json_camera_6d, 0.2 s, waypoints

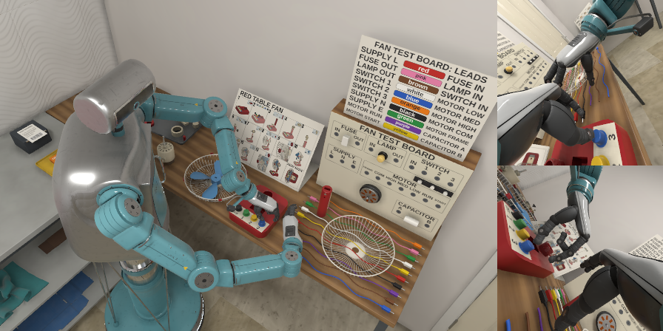R 163 213 1467, 29 4 96, -9 -99 7, 96, tips 15 -12 123, 21 106 124, 4 106 125. L 74 198 1501, 14 67 73, -97 -5 23, 19, tips 15 -23 125, 15 -70 126, 6 -43 74. Base. Camera 1281, 2 -70 -71
{"right": {"position": [0.163, 0.213, 1.467], "rotation": [-0.954, 0.109, 0.279, -0.093, -0.993, 0.069], "gripper": 0.096, "thumb": [0.015, -0.012, 0.123], "index": [0.021, 0.106, 0.124], "middle": [0.004, 0.106, 0.125]}, "left": {"position": [0.074, 0.198, 1.501], "rotation": [-0.189, 0.742, -0.643, -0.973, -0.051, 0.227], "gripper": 0.019, "thumb": [0.015, -0.023, 0.125], "index": [0.015, -0.070, 0.126], "middle": [0.006, -0.043, 0.074]}, "base": [0.000, 0.000, 0.000]}

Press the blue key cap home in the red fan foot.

{"right": {"position": [0.163, 0.213, 1.467], "rotation": [-0.954, 0.109, 0.280, -0.093, -0.993, 0.070], "gripper": 0.096, "thumb": [0.015, -0.012, 0.123], "index": [0.021, 0.106, 0.124], "middle": [0.004, 0.106, 0.125]}, "left": {"position": [0.074, 0.206, 1.510], "rotation": [-0.189, 0.743, -0.642, -0.972, -0.051, 0.228], "gripper": 0.019, "thumb": [0.015, -0.023, 0.125], "index": [0.015, -0.070, 0.126], "middle": [0.006, -0.044, 0.074]}, "base": [0.000, 0.001, 0.000]}
